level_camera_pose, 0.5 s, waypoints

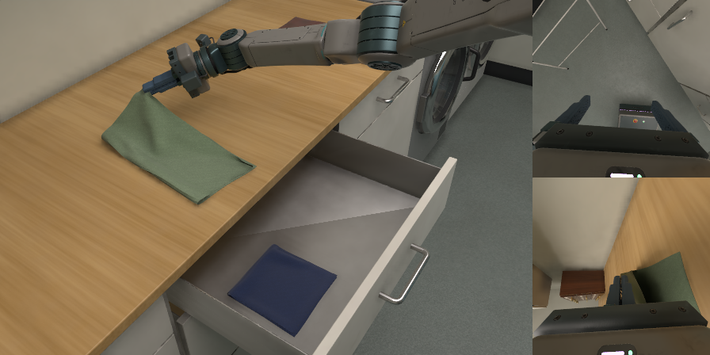R -280 551 960, -93 32 -17, 27 93 27, 2. L -225 634 -100, 0 100 0, -16 0 99, 110. Camera 1534, -3 65 76, 100 4 0
R430638490407532483527593527002 L444659225500600500484500599110

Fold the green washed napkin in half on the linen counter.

R431641493408537488532590531003
